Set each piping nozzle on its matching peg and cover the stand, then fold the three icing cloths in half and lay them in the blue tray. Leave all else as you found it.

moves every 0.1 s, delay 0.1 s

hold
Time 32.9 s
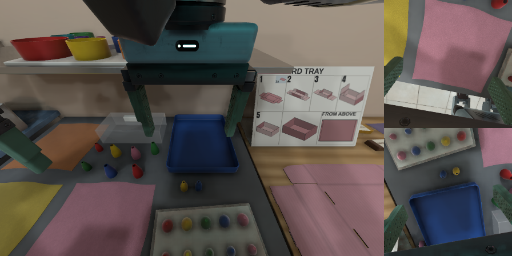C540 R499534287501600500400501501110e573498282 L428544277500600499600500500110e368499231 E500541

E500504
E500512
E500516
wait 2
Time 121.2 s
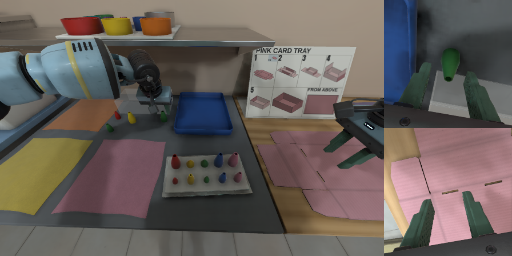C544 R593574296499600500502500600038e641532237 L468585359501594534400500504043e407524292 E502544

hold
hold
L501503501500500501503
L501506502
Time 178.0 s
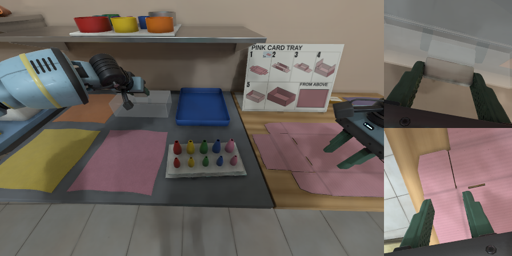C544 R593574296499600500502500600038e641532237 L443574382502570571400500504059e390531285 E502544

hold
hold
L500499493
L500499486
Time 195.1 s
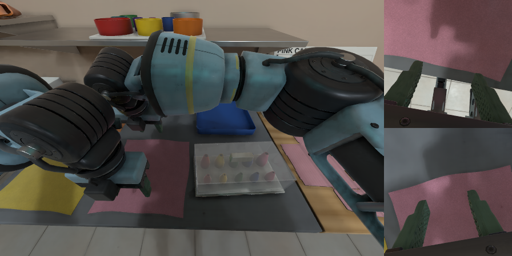C544 R467576325502594534600500495050e542525292 L465581277500600500600500496051e388534284 E502544

R499516501 L498514500500501500500
R499517501 L498515501
R500518501 L498515501
R500519502500501500500 L498515500
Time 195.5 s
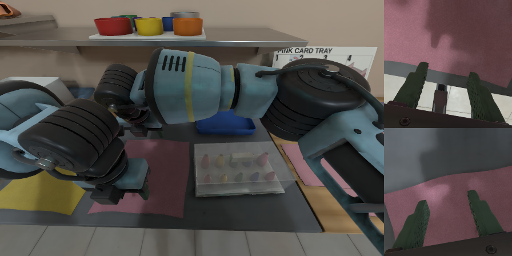C544 R467584326502594534600500495050e541529293 L464587277500600500600500495050e387538284 E502544

R499518502 L499515500
R499518501 L499514500
R500516501 L498513500500501500500
R500514501 L499511500
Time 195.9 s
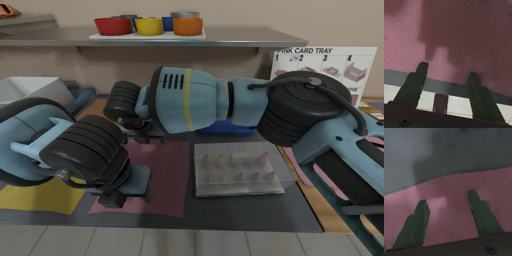C544 R467592326503594534600499494050e541533293 L464593277500600500600500495050e386543283 E502544

R500510501 L499508500
R500507501 L499506500
hold
R500501500
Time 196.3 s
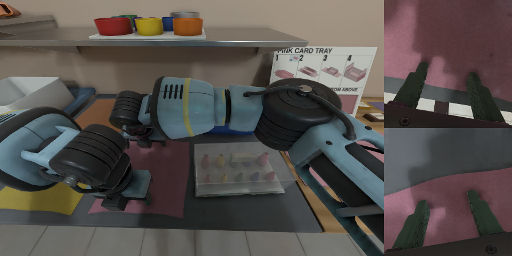C544 R467596327503594534600499494050e540535293 L463597277500600500600500494050e386544283 E502544

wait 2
R500501500 L500501501
R500502500 L500502501
R500502501 L500502500
R500502501 L500502500
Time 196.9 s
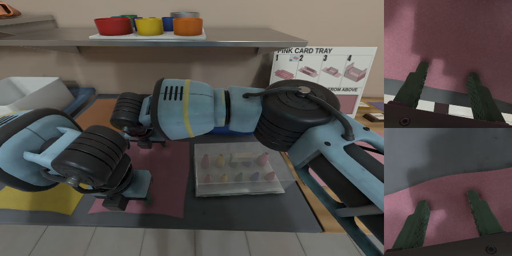C544 R467597327502594534600500494050e540535293 L463597277500600500600500494050e385545283 E502544

R500503501 L500503500
R500503501 L500503500
R500503501 L500503500
R500503502 L500503500
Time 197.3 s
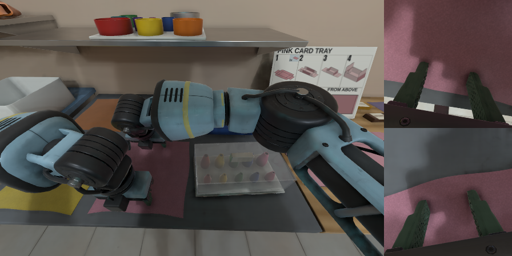C544 R467597327502594534600500494050e540536293 L463598277500600500600500494050e385545283 E502544

hold
L500503500500500500500
hold
hold
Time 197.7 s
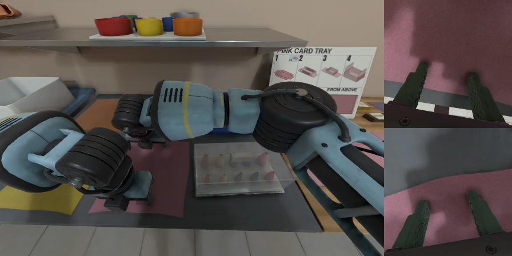C544 R467598327503594534600499494050e540536293 L463598278500600500600500494050e386545283 E502544

R500503502500500501497 L500503500500500500497
hold
R500503501500500500497
L500502500500500499497
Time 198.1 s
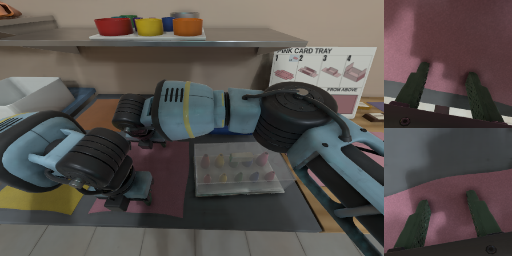C544 R467598327502594534600500494045e540536293 L463598278499600500600501494048e386545283 E502544

R499503501500500500497
L500503500500500500497
R500502501500500501497
L500502500500500500497
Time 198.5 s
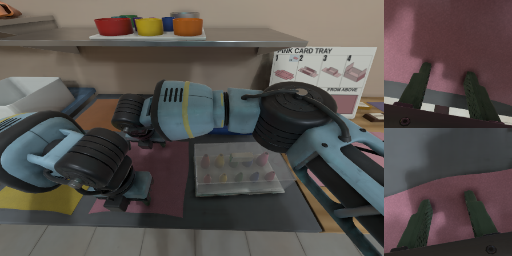C544 R467598327502594534600500494040e540536293 L463598278500600500600500494044e386545283 E502544

R500503501500500500497
L500503500500500499497
R499503501500500500497
L500502500500500500497
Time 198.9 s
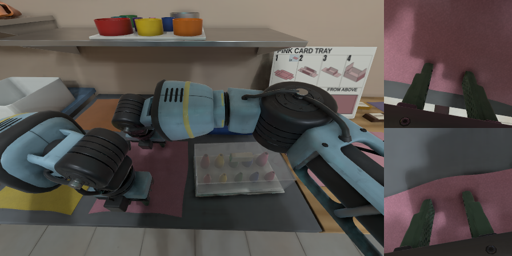C544 R467598327502594534600500494035e540536293 L463598278500600500600500494039e385545283 E502544

R499503501500500501497
L500503500500500500497
R500503501500500500497
L500503500499500500497
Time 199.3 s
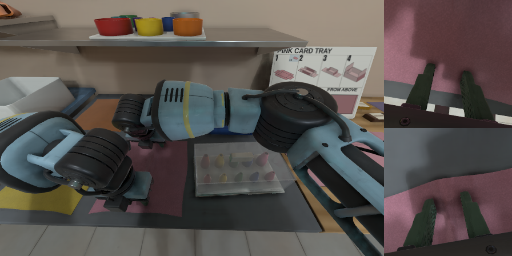C544 R467598328502594534600500494030e540536293 L463598277500600501600501494034e386545283 E502544

R499502501500500500497
L500502500500500499497
R500503501500500500497
L500503500500500500497
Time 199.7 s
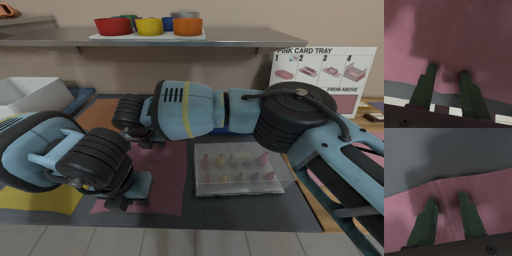C544 R467597327503594534600500494025e540536293 L463598277500600500600500494029e385545283 E502544

R500503501500500501497
L501502500500500500497
R500503501500500500497
L500503500500500500497
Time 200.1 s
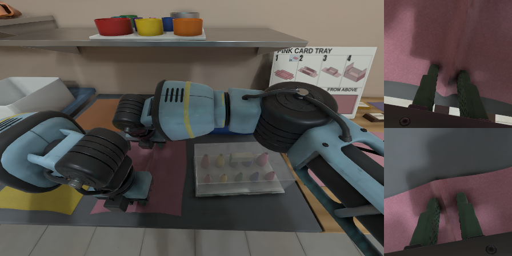C544 R467598328502594534600500494021e540536293 L463598277499600500600501494025e386545283 E502544

R499503501500500500497
L500503500500501499497
R499503500500500500497
L500502500500500500497
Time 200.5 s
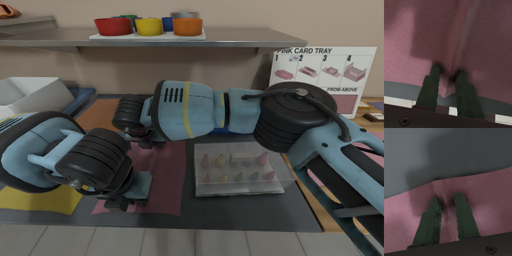C544 R467598328502594534600500494016e540536293 L463598277500600500600500494020e385546283 E502544

R500503501500500500497
L500503500500500500497
R500503501499500500497
L500503500500500500497
